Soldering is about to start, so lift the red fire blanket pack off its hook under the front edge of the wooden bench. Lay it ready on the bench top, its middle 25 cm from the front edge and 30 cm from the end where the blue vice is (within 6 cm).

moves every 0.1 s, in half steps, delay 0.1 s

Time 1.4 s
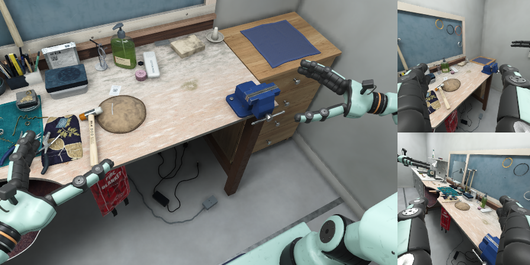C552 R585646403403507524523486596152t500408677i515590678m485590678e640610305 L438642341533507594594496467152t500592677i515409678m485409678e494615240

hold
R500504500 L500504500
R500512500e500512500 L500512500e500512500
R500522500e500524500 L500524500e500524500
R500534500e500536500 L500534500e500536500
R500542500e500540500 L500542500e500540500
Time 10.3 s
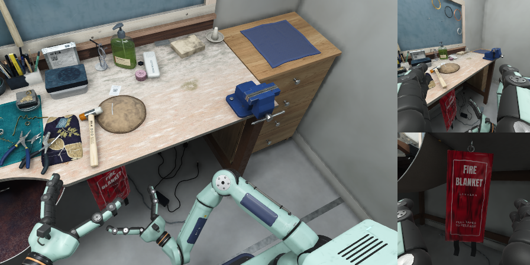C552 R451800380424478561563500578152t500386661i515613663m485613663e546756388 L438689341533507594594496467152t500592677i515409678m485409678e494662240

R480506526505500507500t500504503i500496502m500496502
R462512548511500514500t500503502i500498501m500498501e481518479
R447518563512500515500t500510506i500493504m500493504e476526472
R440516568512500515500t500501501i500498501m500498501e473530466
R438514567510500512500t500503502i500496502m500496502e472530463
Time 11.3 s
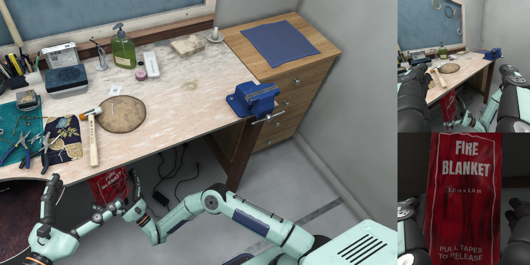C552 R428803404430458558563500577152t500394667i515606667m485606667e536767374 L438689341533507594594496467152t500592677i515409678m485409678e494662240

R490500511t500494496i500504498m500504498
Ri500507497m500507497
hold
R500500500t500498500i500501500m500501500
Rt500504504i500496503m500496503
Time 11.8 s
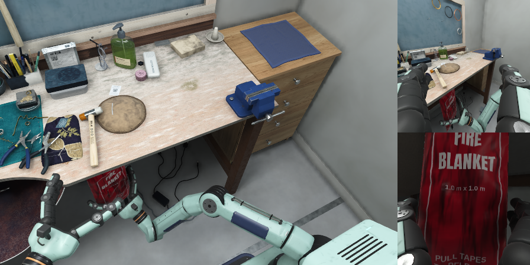C552 R426803406429459558563500577152t500391665i515608666m485608666e535767373 L438689341533507594594496467152t500592677i515409678m485409678e494662240

Rt500508506i500492506m500492506
Rt500511507i500490507m500490507
Rt500511507i500489508m500489508
Rt500511507i500488507m500496503
Rt500497498i500488505m500502498
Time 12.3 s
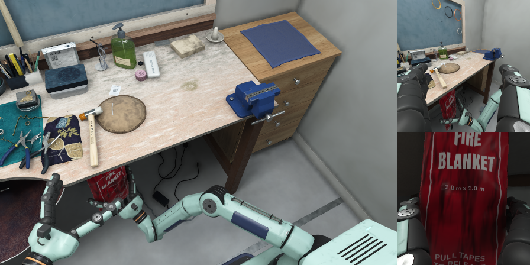C552 R426804406429459558563500577152t500400672i515599673m485600673e535767373 L438689341533507594594496467152t500592677i515409678m485409678e494662240

Rt500499500i500498501m500496502
Rt500511504i500491503m500487505
Rt500528510i500485505m500477509
Rt500536511i500475508m500473509
Ri500475507m500474508
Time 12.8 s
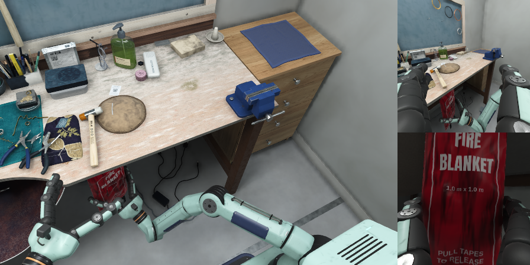C552 R426804406429459558563500577152t500406675i515592677m485593676e535767373 L438689341533507594594496467152t500592677i515409678m485409678e494662240

Rt500533509i500471508m500471509
hold
Rt500529507i500475507
R500498500
hold
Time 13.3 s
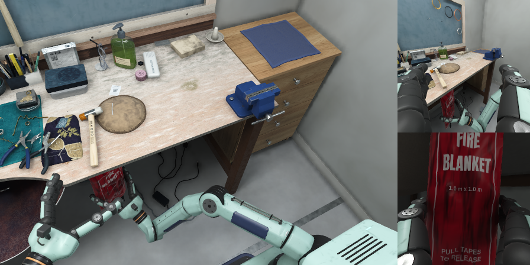C552 R426804406429459558563499577146t500415679i515583680m485584680e535767373 L438689341533507594594496467152t500592677i515409678m485409678e494662240

hold
R501496498
hold
R500496500
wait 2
R500492500
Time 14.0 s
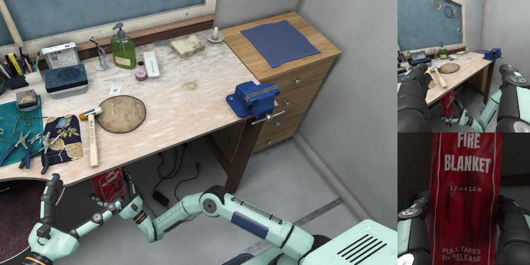C552 R426804406429459558563500577142t500418680i515582681m485582680e535767373 L438689341533507594594496467152t500592677i515409678m485409678e494662240

R500486500
R500484500
R503488499
R507492495
R514494489
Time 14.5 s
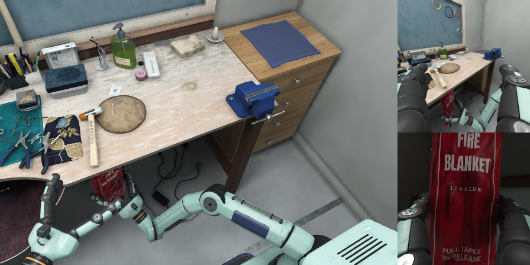C552 R426801405429459558563500577142t500418680i515582681m485582680e536765375 L438689341533507594594496467152t500592677i515409678m485409678e494662240

R521496481
R527496478
R534496473
R540494466
R539494450
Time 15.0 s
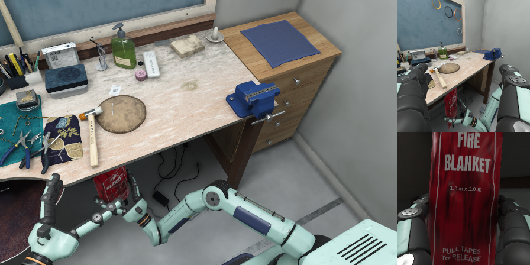C552 R433801399429460558563500577142t500418680i515582681m485582680e539763380 L438689341533507594594496467152t500592677i515409678m485409678e494662240

R536496438e510506512
R535498432e504512505
R535498432i500479505e506520505
R536498431e505526503
R534498430
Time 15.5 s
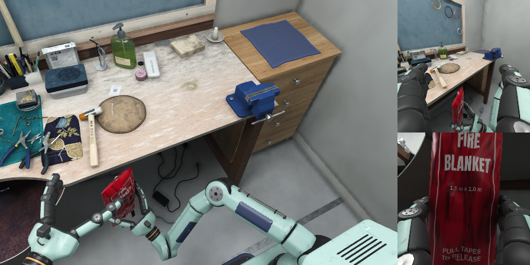C552 R442800385429460558563500577142t500418680i515582681m485582680e541765382 L438689341533507594594496467152t500592677i515409678m485409678e494662240

R534498430
R533498436
R521498459
hold
R501498498
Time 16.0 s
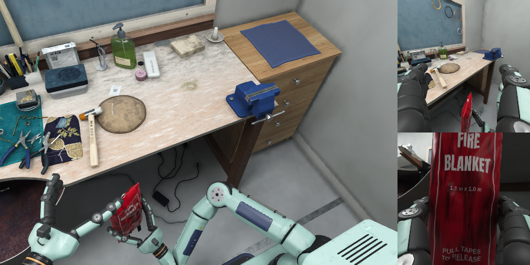C552 R451800369429460558564500577142t500418680i515582681m485582680e543773383 L438689341533507594594496467152t500592677i515409678m485409678e494662240

hold
hold
R499492502e498490499 L502492501
R499480502e496476498 L502482501e500482500
R500466500e498464499 L501468498e500468500
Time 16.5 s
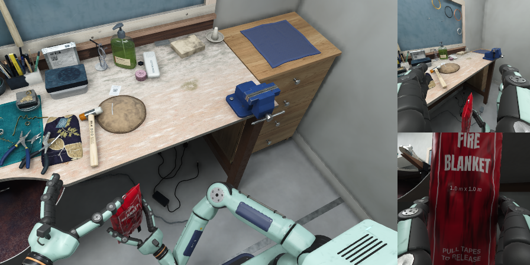C552 R451799369429459558563500577142t500418680i515582681m485582680e543771382 L438688341533507594594496467152t500592677i515409678m485409678e494660240

R500456500e500456500 L501458498e500460500
R500446500e501450503 L500448500e501458498
R500446500e501450503 L502448501e501458498
R500450500e499452502 L500450500e501458498
R500458500e500458500 L500458500e500458500
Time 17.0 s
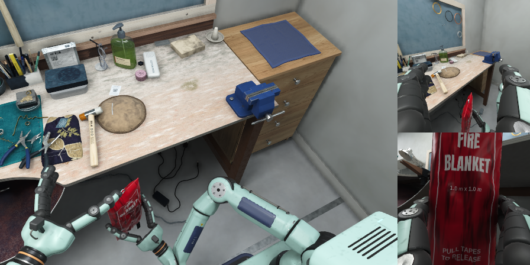C552 R451787369429459558564500577142t500418680i515582681m485582680e543759383 L438676341533507594594496467152t500592677i515409678m485409678e494649240

R500458500e500458500 L500460500e500458500
R500458500e500458500 L502458501e500458500
R500456500e500456500 L503456499e500458500
R501456498e500456500 L501458498e500458500
R501456498e500458500 L500460500e500458500
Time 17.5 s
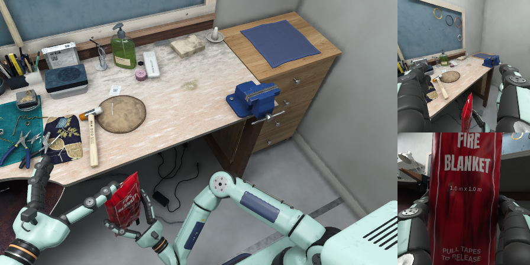C552 R451776369429459558563500577142t500418680i515582681m485582680e543748383 L438665341533507594594496467152t500592677i515409678m485409678e494638240

R500456500e500456500 L500458500e500458500
R499456502e500456500 L502458501e500458500
R500456500e500458500 L500458500e500458500
R500458500e500458500 L500458500e500458500
R500462500e499460497 L501462498e499458502
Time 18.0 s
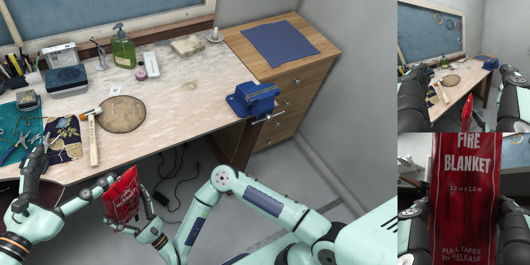C552 R451765369429459558563500577142t500418680i515582681m485582680e543737383 L438654341533507594594496467152t500592677i515409678m485409678e494627240

R500472500e499468497 L503474499e498460504
R500486500i500478505m500482505e499484497 L502488501e497478501
Le498494499
L500500500
hold
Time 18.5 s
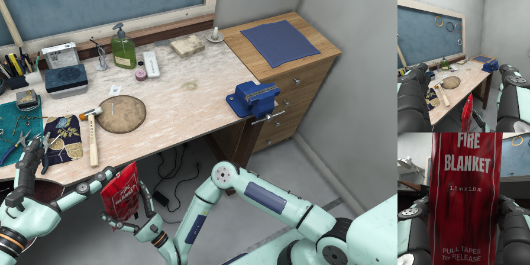C552 R451761369429459558563500577142t500418680i515582681m485583681e543733382 L438649341533507594594496467152t500592677i515409678m485409678e494622240

hold
R511478505493498492500
R525460513488498485500
R539440520481498479500
R546434524477498475500
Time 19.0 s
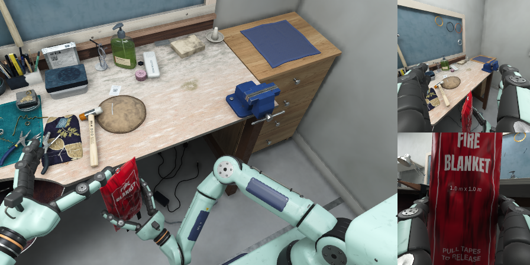C552 R454756370426468559563500578142t500418680i515582681m485583681e547722389 L438649341533507594594496467152t500592677i515409678m485409678e494622240

R550428526478498473500
R553430525480498474500
R552432529480500474500
R552434531480502474500
R552434535479504476500
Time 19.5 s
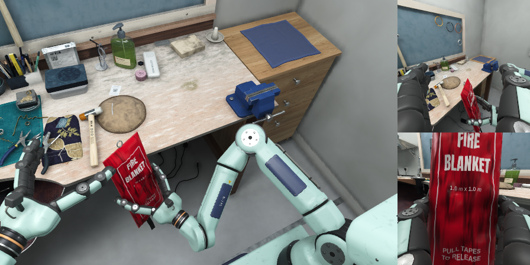C552 R467739378421500561561500579142t500418680i515582681m485583681e565691400 L438649341533507594594496467152t500592677i515409678m485409678e494622240

R554434543479508476500
R552434552479510476500
R552434560480512474500
R553434572478516473500e614408489
R550436582477518475500e607428488
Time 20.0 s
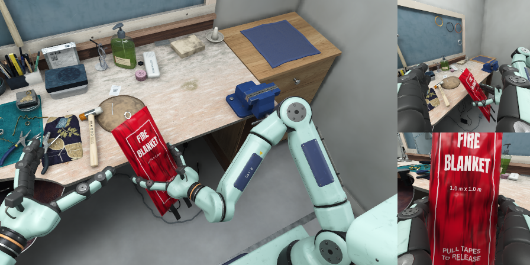C552 R480725389428527564567500575142t500417680i515582681m485582681e586667401 L438649341533507594594496467152t500592677i515409678m485409678e494622240

R544440590476518476500e595444486
R537446595477518479500e577458486
R533454598479516480500e559474490
R531460601480516483500e542488497
R529462605480516483500e529498501
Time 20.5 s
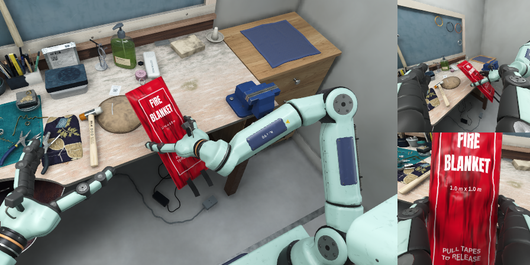C552 R492712413447554565577499563142t500417680i515582681m485582681e609653398 L438649341533507594594496467152t500592677i515409678m485409678e494622240

R528468607479516485500e515508506
R526472608480514485500e503514511
R525478609480512487500e492522516
R524482611481512488500e482526518
R524490607483510489500e475530519
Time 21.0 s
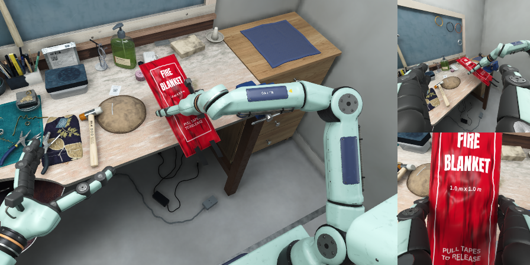C552 R500704444466575557585499552142t500417680i515582681m485582681e612658401 L438649341533507594594496467152t500592677i515409678m485409678e494622240

R523492600482510491500
R521498594484510492500
R520502589486508493500
R522508585488506494500
R522514576489506495500
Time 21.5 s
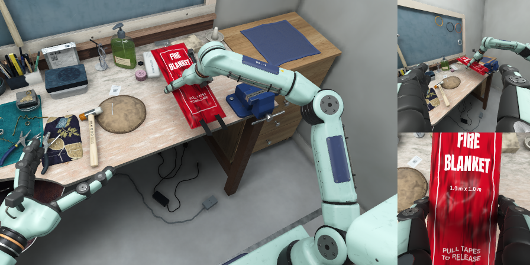C552 R506705469477586546589500546142t500417680i515582681m485582681e601666405 L438649341533507594594496468152t500592677i515409678m485409678e494622240

R521520569488506496500
R519530564488506496500
R517544558489506495500
R514556548491506495500
R505560530493504496500
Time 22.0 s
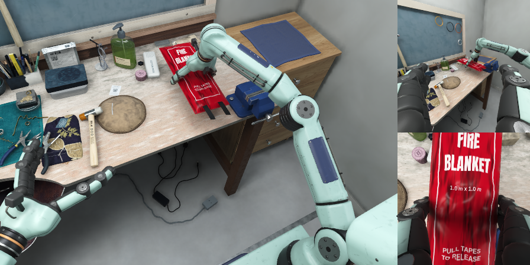C552 R511714486483592536591501542142t500417680i515582681m485582681e587677406 L438649341533507594594496468152t500592677i515409678m485409678e494622240

R502556514496500495500
R500546504499500497500i500477505m500483504
R502536501
R503528499
R501524498
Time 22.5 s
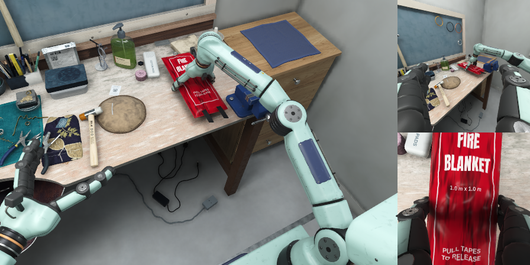C552 R512728489485593533591500541142t500417680i515582681m485582681e587683409 L438649341533507594594496467152t500592677i515409678m485409678e494622240

R499518497
R498512499
hold
R500506500
hold
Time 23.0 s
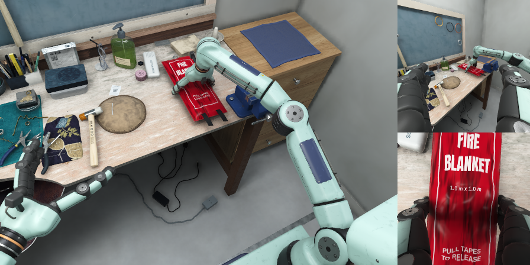C552 R511731489486593534591499541142t500417680i515582681m485583681e588684409 L438649341533507594594496467152t500592677i515409678m485409678e494622240

hold
R500502500t500515504i500485504m500489503
R500498500t500504501i500497501m500497501
R502496501t500499500i500501500m500501500
R502496501498500504500
Rt500501501m500500501
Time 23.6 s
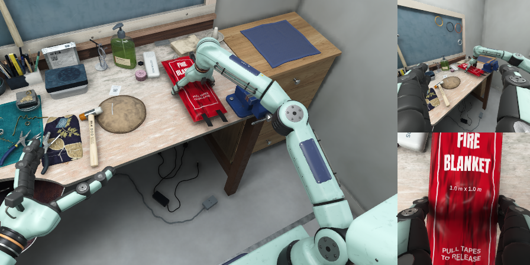C552 R511731489486593534591499541147t500415679i515584681m485584680e588684409 L438649341533507594594496467152t500592677i515409678m485409678e494622240

Rt500501501i500499500m500500501
Rt500499501i500502499m500502499
Rt500492497i500510495m500508496
Rt500485492i500517490m500514491
Rt500481488i500519489m500517489
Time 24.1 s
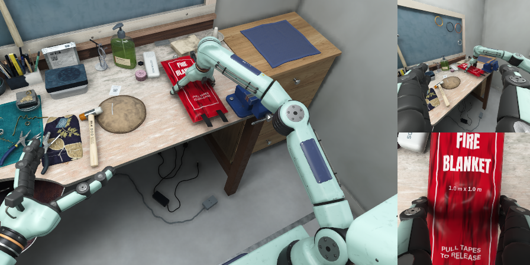C552 R512731489485593533591500541152t500409678i515588679m485589679e588684410 L438649341533507594594496467152t500592677i515409678m485409678e494622240

Rt500483489i500515490m500515490
Rt500492493m500509494
Ri500503497
Rt500501499
hold
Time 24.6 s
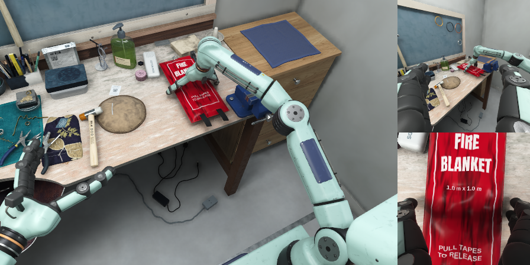C552 R512731489485593533591500541152t500390665i515608667m485608667e588684410 L438649341533507594594496467152t500592677i515409678m485409678e494622240

R500496500
R502480496
R504460493
R511434483
R517414471e514460489
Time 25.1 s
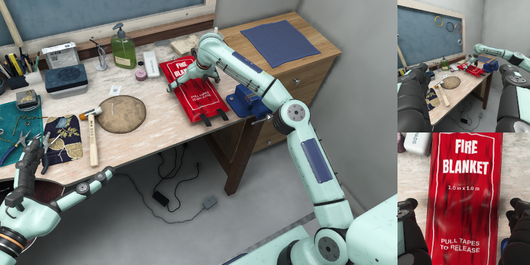C552 R513723488485593533591500541152t500391665i515607666m485608667e589680408 L438649341533507594594496467152t500592677i515409678m485409678e494622240

R528406458
R533410449
R538418443
R538430443
R532448451
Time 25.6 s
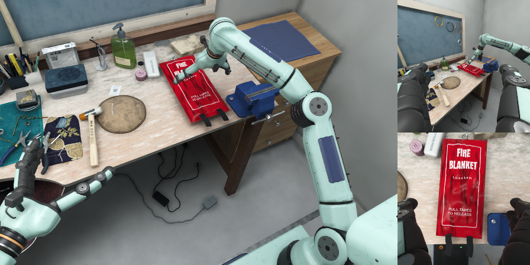C552 R521700474485593534591500541152t500391665i515607666m485608667e602665405 L438649341533507594594496467152t500592677i515409678m485409678e494622240

R523466464
R513484480
hold
hold
hold
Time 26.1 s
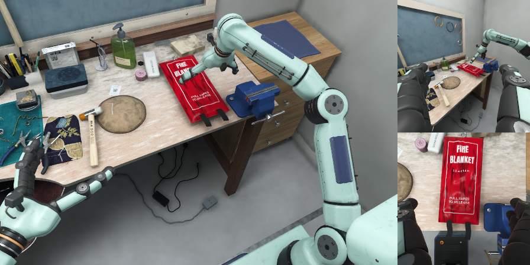C552 R524696469485593534591500541152t500391665i515608666m485608667e606661403 L438649341533507594594496467152t500592677i515409678m485409678e494622240

hold
hold
hold
hold
hold
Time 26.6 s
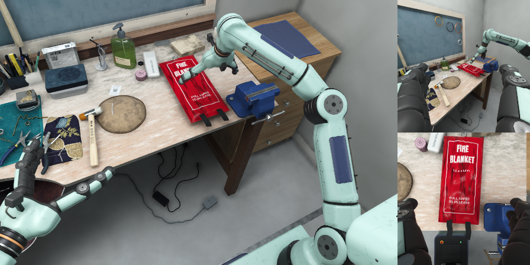C552 R524696469485593533591500541152t500391665i515608666m485608667e606661403 L438649341533507594594496467152t500592677i515409678m485409678e494622240

hold
hold
hold
hold
hold
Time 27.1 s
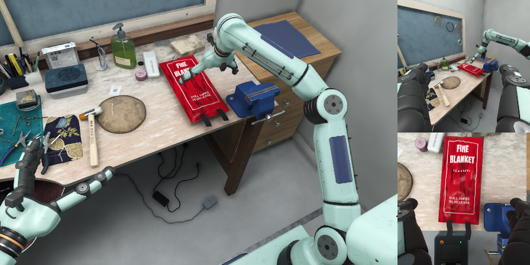C552 R524696469485593533591500541152t500391665i515608666m485608667e606661403 L438649341533507594594496467152t500592677i515409678m485409678e494622240

done
